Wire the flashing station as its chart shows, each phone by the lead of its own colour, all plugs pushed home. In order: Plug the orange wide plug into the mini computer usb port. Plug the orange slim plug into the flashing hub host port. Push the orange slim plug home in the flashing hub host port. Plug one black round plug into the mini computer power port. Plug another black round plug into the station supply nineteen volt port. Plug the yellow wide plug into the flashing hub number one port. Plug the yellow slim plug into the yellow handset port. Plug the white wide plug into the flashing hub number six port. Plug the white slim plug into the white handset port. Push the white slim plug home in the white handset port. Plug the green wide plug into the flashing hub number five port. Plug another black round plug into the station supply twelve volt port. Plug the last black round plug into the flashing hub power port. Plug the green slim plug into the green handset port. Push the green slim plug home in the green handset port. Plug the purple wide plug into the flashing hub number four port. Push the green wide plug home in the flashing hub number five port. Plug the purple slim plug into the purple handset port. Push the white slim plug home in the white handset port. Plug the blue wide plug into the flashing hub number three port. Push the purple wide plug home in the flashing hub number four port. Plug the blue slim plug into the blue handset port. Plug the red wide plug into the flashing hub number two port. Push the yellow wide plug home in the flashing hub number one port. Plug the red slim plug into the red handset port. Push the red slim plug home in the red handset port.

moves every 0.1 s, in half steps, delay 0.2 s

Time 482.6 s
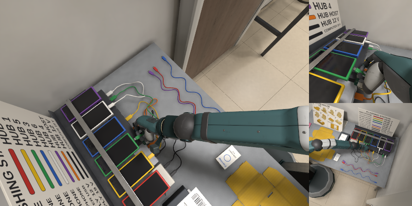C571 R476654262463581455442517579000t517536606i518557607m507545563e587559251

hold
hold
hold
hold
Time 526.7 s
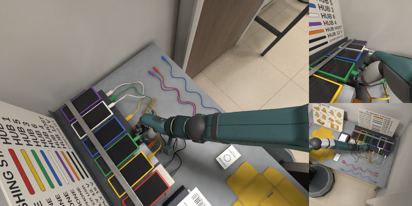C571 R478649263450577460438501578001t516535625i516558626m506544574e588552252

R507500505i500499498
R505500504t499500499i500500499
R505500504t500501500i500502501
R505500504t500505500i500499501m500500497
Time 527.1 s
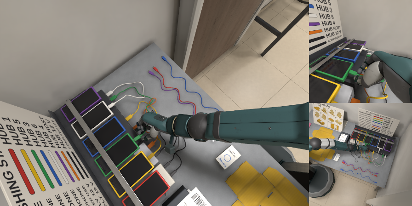C571 R479649265450577460438501579001t516535622i516557623m506544574e588551252

Rt501509498i501495499
Rt499496502i499505502m500500501
Rt500500501i500500501m500499501
Rt500504499i500496499m500500497
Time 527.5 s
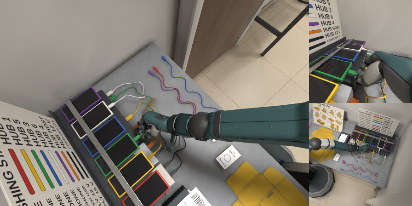C571 R479649265450577460438500579000t516538622i516556623m506544572e588550253

Rt499496501i499503501m500500501
R499500498t499494501
R495498496t499492502i499507502m500500502
R492498493t500496501i500503501m500500501
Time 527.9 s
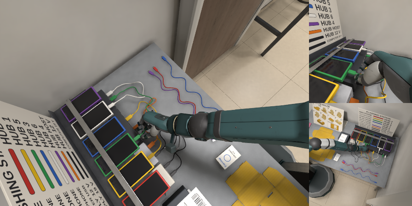C571 R479649265450577460438500579000t516538623i516557624m506544571e588550253

R492498493500498500500i500501500
R492500493
R491498491
R492500493
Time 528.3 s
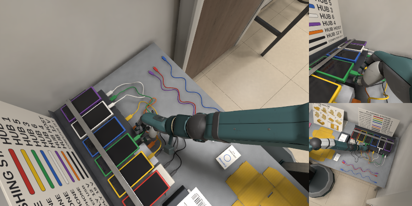C571 R478649264450577460438501578007t515531624i516562626m506544574e588551252

hold
hold
Rt500506500i500495500
hold
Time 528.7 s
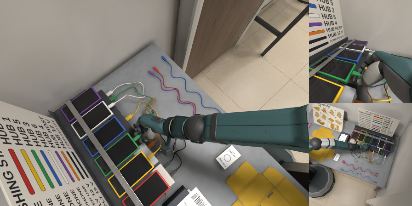C571 R476649263450577459437501578007t515531625i515562625m506544574e588552251

Rt500506500i500495500
Rt500501500i500498500
Rt501508497i502491497m500500499
Rt502517494i503483493m500500497
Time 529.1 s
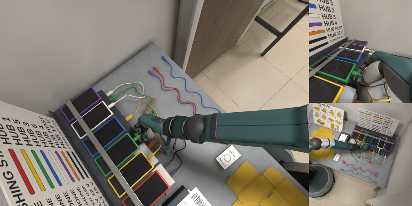C571 R476649263450577459437501578002t515535625i516559626m506544574e588552251

Rt503524490i505476489
Rt502523491i504478490m500500497
Ri504478490m500500497
Rm500500497
Rm500500497
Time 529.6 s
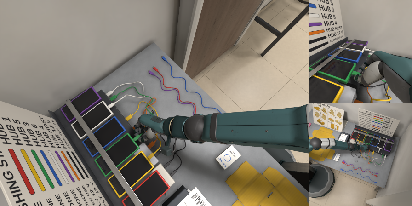C571 R476649263450577459437501578000t515536624i516557625m507544571e588552251

hold
R501498497m500500497
hold
hold
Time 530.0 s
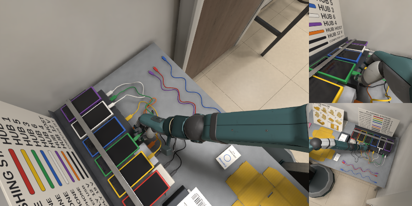C571 R476649263450577459437501578000t515537624i518558625m507544568e588552252

Rt503522491m500500497
hold
hold
R500498496m500501498
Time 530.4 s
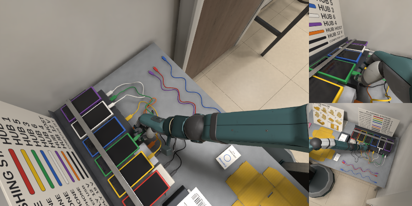C571 R476649263450577459438501578000t515537624i518558625m507544565e588552252

R497498495500498500500
R496498493
R495500491
R494500489t505522491
R493500488
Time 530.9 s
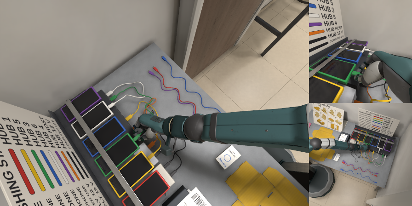C571 R476649263450577459437501578000t515537624i518558626m507545562e588553251

hold
R494500489
R493500488501498502500
Rt507521492
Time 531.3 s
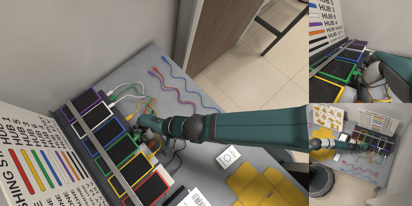C571 R476649263451577459437501578000t514538624i518559626m507545562e588553251

hold
hold
hold
R495500491
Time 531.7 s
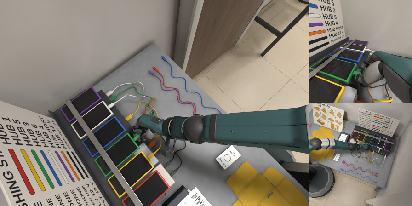C571 R476649262450577459437500578000t514538624i518559626m507545562e588553251

Rt509520492
hold
hold
Rt508524489i503472487
Rt508525488i503472486
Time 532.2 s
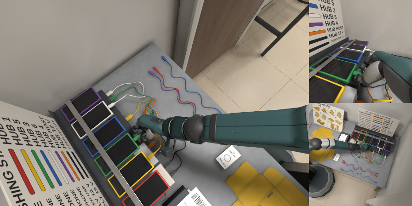C571 R476649262450577459437500578000t515538624i518559626m507545562e588553251

hold
R492500489t509525488i505473487
R491500487500498500500
R492500486
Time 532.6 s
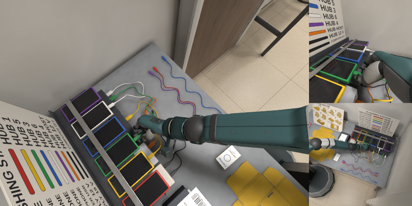C571 R476649262450577459437500577000t515538623i516559625m507545562e588553251

R492500486t508525489
R490500485
hold
hold
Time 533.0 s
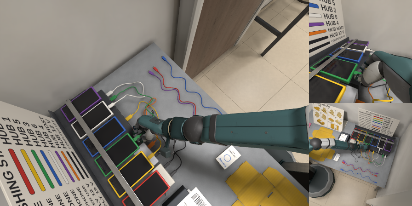C571 R476649262451577459437500577000t516538623i516559625m507545562e588553251

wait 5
R496500493
R497498495t506524490
R501498497500500500500
R502498499
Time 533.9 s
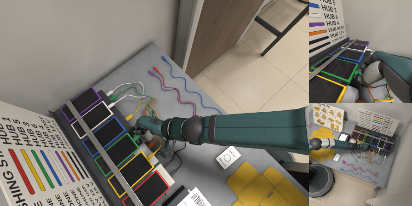C571 R475649261451577459436501577000t517538623i516559625m507545562e587554251

hold
Rt504518492i504478491
R499498498t501506498i501492498
R497500499t500499500i500501500
Rt500497500i500503500
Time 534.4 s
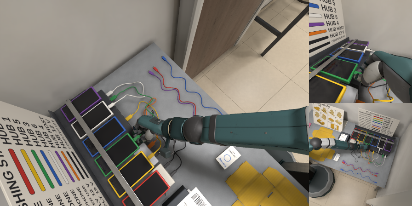C571 R476649262451577459437500577000t517538624i516559626m507545562e588553251

Ri500503500
hold
R500500500t500499500
Ri499500500
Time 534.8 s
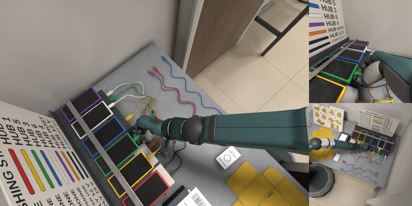C571 R475649262451577459437500577003t517535624i516562626m507545562e588553251

Rt500498500i500499500m500500501
R500496500t499498500m500499505
R504486503m500497506
R507474505500502500500t499503501i501493500m500499511
R513458511
R519450514502502499500i500493499
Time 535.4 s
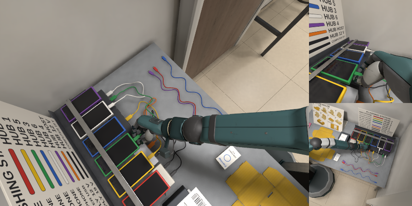C571 R475648262451577459437500577005t516533624i516562626m507544566e588552251

R537452518511494499500t500505500i501493499
R555464518522486495500t499506500
R570480512535476490500
R577496508543466488500t500502499
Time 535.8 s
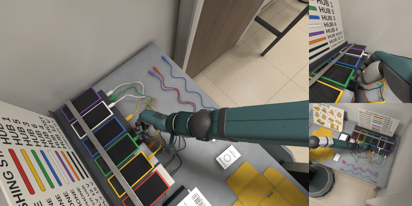C571 R478640264450577460437500578000t516536625i516555626m507543574e590541252

R582502503548462487500t501506498i501494498m500500499
R582502503550462486500t501510496i501490496m500500497
R583498502549462485500t500508497i501492497
R587498505549462485500t500504499i500496499m500500497
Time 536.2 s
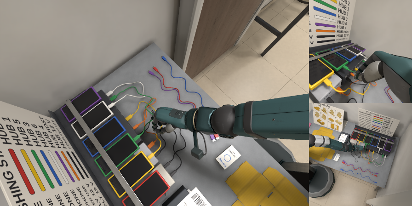C571 R496637267463590476421484560000t515540625i517552626m507544574e594528253

R595500512549462485500m500500497
R606500519549464485500i501496499m500500497
R618500529549466485500m500500497
R626504534549466482500
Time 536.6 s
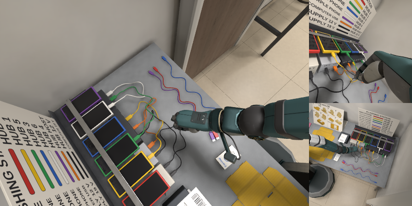C571 R514637270476597501407476529000t515540624i517552626m507544570e600518253

R624514535549466482500
R615532526547466481500
R581572506541464484500t500504498m500500501
R541610484535464485500i500497499
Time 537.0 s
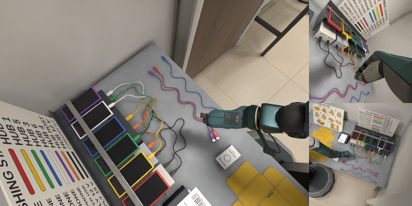C571 R539638277482594530402482498000t515540625i517551626m507544568e606510256

R512634468530464488500
R498630462525468491500
R499582473514480497500t501503499i501497499
R499532487506492499500
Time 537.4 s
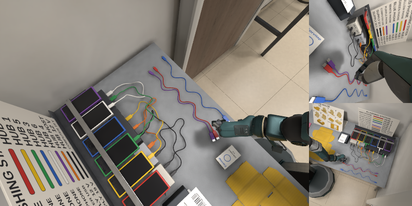C571 R550657275481585549404496471000t515540624i517551626m507544568e598524258

hold
hold
hold
hold
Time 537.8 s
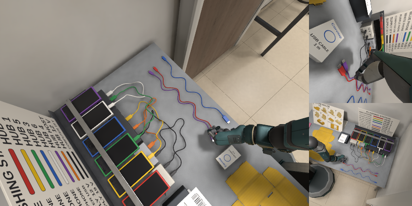C571 R549668272478582553408500462000t515540624i517551625m507544568e593534257

hold
R498512501
R496524500
R496530500t500503499
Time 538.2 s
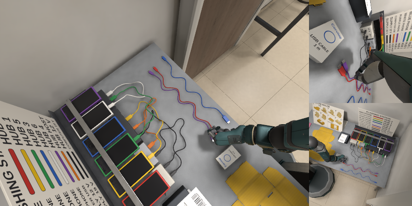C571 R549668272478582553408500462000t515540624i517551625m507544568e593534257

R496528500500500500500
R500524500
R500518500
R500514500i500498499
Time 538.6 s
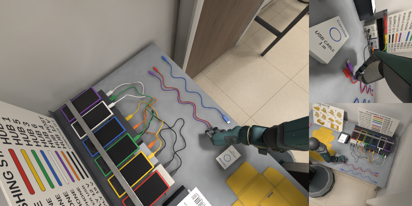C571 R548674272478582553408500462000t515540624i517551625m507544568e591539257

R496510497
R492506493500498500500t500505498i500496498
R485504490t501509497i502491497m500500499
R482500487500496500500t501510497i502491497m500500497
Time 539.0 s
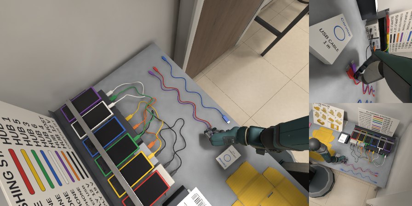C571 R548676272478582553408500462000t515540624i517551625m507544568e591543257

R482500487500496500500t501509498i501492498
R481500486500496500500t501510497i500492497m500500497
R482500487m500501497
R489490492500498500500
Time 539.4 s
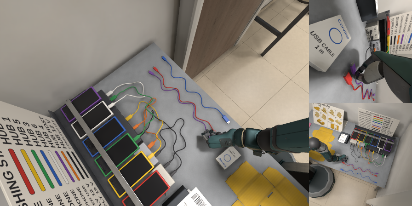C571 R544676270477582552409500459000t514540624i518550625m507544566e590543255

R497480495501498502500t502507498i501494498
R506472490506494503500t502502499i500499499m500500502
R514470483513488507500t502493500i499509500m500499507
R520470478519482510500t502487500i498518501m500500508
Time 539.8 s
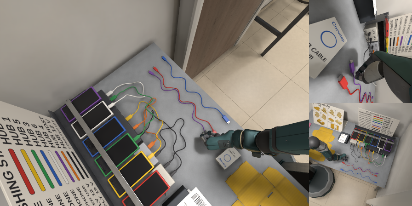C571 R543674268476582552409500458000t513541624i517551625m507545563e590542254

R521474477520482512500t502487500i499515500
R513482486514488508500i499510500m500500502
Rm499500502
R500500500
